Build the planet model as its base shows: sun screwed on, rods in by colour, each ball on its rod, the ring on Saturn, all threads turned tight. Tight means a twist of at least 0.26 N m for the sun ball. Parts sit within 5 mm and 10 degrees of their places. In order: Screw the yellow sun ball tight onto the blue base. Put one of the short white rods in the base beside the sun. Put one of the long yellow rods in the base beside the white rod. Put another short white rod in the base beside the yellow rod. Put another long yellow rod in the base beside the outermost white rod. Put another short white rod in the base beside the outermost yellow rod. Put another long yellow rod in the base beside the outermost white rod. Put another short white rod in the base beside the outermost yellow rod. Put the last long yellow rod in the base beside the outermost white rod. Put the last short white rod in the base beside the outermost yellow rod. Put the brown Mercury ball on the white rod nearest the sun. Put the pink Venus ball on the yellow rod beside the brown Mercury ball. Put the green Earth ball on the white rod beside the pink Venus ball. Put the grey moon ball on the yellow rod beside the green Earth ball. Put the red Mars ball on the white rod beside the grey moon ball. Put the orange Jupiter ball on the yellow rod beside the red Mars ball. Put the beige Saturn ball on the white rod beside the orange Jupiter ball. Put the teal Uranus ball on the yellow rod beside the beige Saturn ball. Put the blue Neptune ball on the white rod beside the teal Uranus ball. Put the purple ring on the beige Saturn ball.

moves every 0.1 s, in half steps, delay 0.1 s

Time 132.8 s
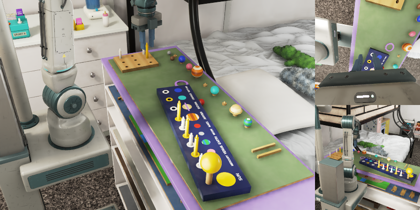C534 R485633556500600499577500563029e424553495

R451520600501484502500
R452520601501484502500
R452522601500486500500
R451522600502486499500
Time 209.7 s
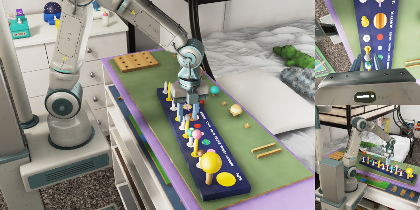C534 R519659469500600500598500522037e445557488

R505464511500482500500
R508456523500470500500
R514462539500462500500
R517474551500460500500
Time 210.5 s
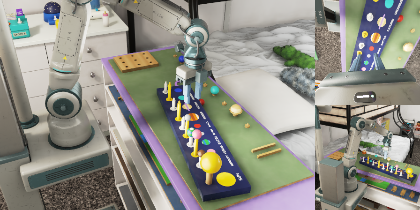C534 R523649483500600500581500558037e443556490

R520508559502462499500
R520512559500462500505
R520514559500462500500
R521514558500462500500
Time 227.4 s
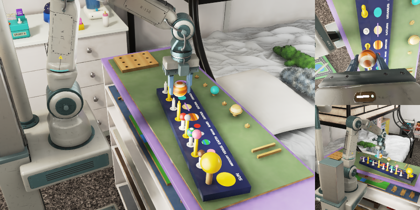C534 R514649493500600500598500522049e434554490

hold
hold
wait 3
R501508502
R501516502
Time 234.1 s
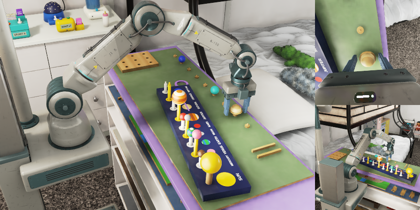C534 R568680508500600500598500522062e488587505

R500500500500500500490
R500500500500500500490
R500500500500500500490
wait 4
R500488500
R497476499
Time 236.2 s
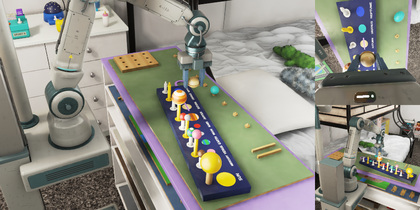C534 R527652510501600500598499522046e447558498

R426522504
R452540503
R477542501
R493530500
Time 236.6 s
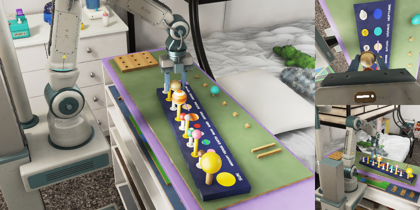C534 R510657511500600500598500522046e436555494

R499514498
hold
R500500500
R500500500
hold
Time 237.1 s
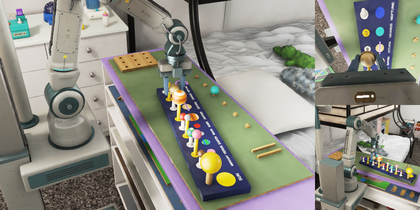C534 R510659511500600500598500522046e437555495

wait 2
R500508500
R500516500
R500522500
R500522500
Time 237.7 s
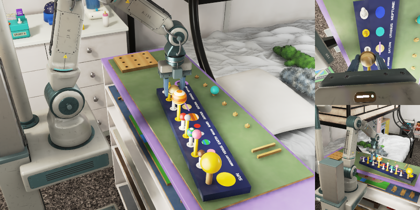C534 R510661511500600500598500522046e438555495

R500518500
R500514500
hold
hold
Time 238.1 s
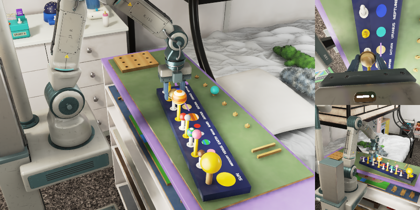C534 R510665511500600500598500522046e440556496

hold
R500512500
R500522500
R500526500
R498526501
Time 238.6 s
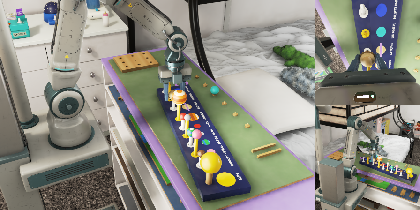C534 R510666511500600500598500522046e440556497

R497524499
hold
R500524500
hold
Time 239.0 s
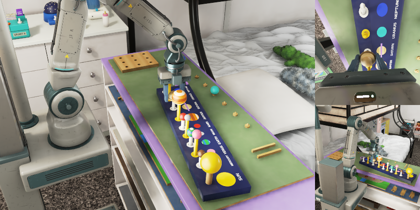C534 R510667511500600500598499522046e441556497

R500522500
R500512500
R500502500
R500500500
R500500500500500500518
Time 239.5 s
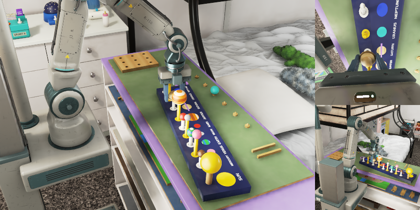C534 R510667511500600500598500522046e441556497

hold
hold
hold
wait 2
R500490500
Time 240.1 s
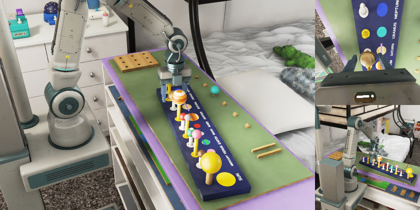C534 R510666511500600500598500522064e441556497

R501478502
R506458506
R517442511
R535436525
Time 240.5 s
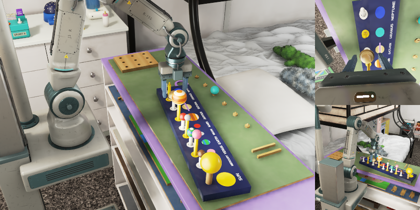C534 R511660512500600500598500522064e439555496

R554444541
R571466556
R581484564500498500487
R585500566e577534538
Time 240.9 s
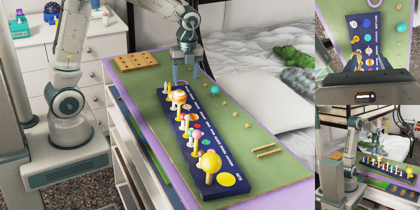C534 R523650520500600500598500522063e443557499

R585510566
R582518563
R581526564
R577538562
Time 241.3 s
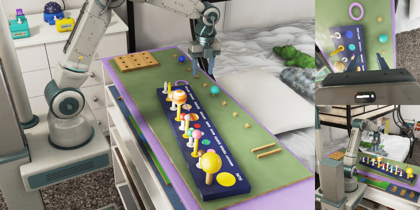C534 R538652532500600500597500522051e459565507

R570548555
R553558540
R533560524
R514548510
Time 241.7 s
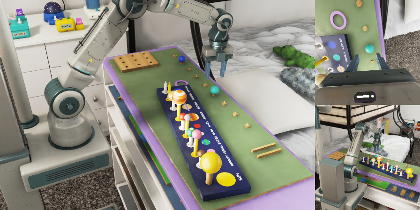C534 R553663544500600500597501522051e473577516

R504530502
R500514500
hold
hold
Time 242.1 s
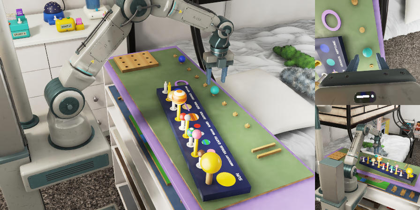C534 R554668545500600500597500522051e476580518

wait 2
R499510498500502500500
R499524498
R499542498
R500552500
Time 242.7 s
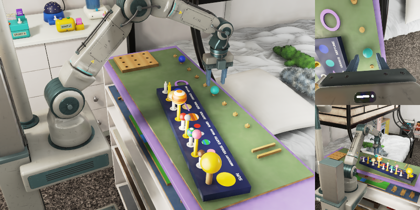C534 R554671545500600500598500522051e477580518

R500546500
R500532500
R499516498
hold
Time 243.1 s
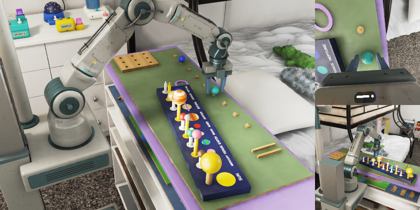C534 R554679545500600500598500522051e479583519

hold
hold
R500498500500500500460
R500500500500500500460
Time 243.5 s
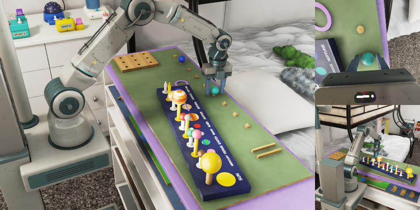C534 R554681545500600500598500522046e479583519

R500500500500500500467
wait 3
R500490500
R500476500
R493454497
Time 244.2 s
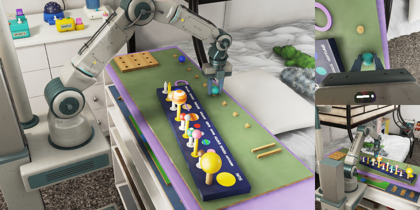C534 R554680545500600500598500522033e479583519

R484438494
R462424487
R442420478
R429424472
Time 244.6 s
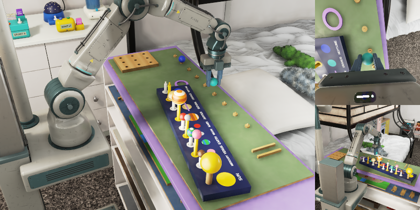C534 R550668543500600500598500522033e473577517

R421432468
R416440467
R413444466
R412450465
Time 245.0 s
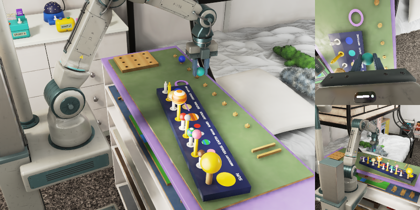C534 R534654537501600500598499522033e457564509

R409456464
R410470466
R419488467
R441514476
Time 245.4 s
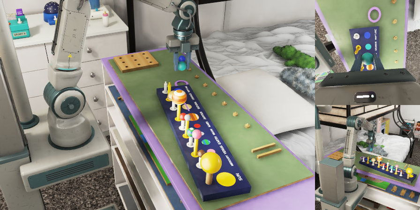C534 R516645530501600500598499521033e439556500

R462534487
R482538495
R494528499
R499514498
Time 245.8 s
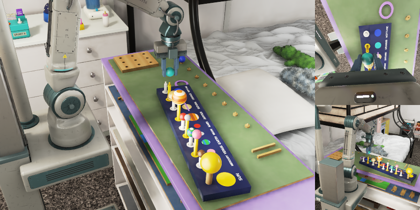C534 R507650527500600500598500521033e433554496

hold
hold
hold
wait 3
R501508502
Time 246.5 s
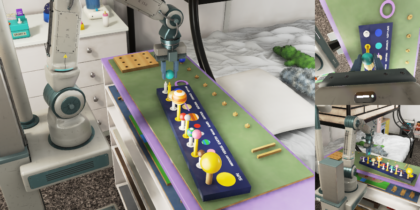C534 R506652526500600500598500521033e434555496

R501516502
R501522502
R500524500
R499520498
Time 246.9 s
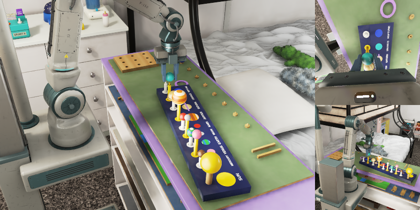C534 R507655527500600500598500521033e435555497

R500514500
R500508500
hold
hold
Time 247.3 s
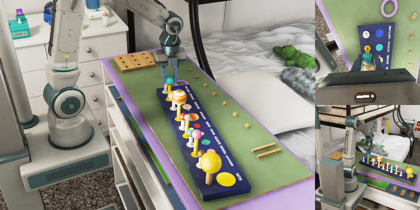C534 R507658527500600500598500521033e436555498

hold
R500508500
R500512500
R500516500
R500516500
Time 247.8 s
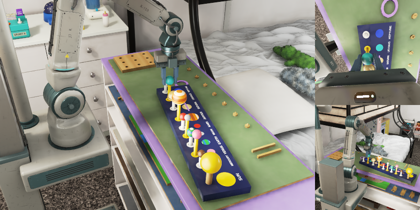C534 R507659527500600500598500521033e436555498

hold
hold
R502506499
R500502500
R500500500
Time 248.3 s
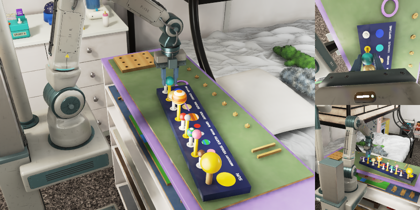C534 R507659527500600500598500522033e437555498

R500500500500498500518
hold
R500500500500500500500
hold
